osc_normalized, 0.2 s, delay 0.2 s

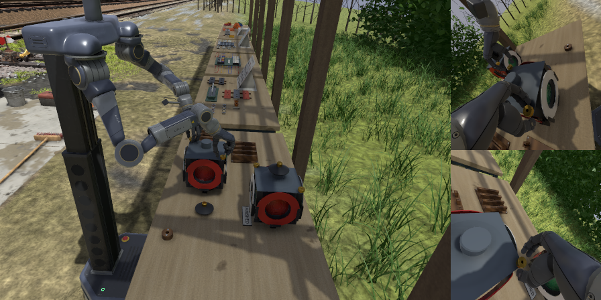R 536 -73 225, 0 -1 -100, 82 57 0, 33, tips 14 23 124, 24 70 125, 6 71 125, -10 40 66, -21 39 60. L 380 83 212, 0 0 -100, -65 76 0, 32, tips 16 -24 125, 24 -70 126, 6 -70 126, -10 -40 66, -21 -39 59. Base. Camera 553 -1158 841, 0 87 -48, 100 3 5

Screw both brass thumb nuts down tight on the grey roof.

[0.002, 0.002, -0.050, 0.000, -0.008, 0.037, 0.31, 0.000, 0.000, 0.000, 0.000, 0.000, 0.000, 0.000, 0.000, 0.000, 0.000, 0.000, 0.000, 0.000, 0.000, 0.000, 0.002, -0.002, -0.001, 0.000, 0.000, 0.000, 0.34, 0.000, 0.000, 0.000, 0.000, 0.000, 0.000, 0.000, 0.000, 0.000, 0.000, 0.000, 0.000, 0.000, 0.000, 0.000, 0.000, 0.000, 0.000]
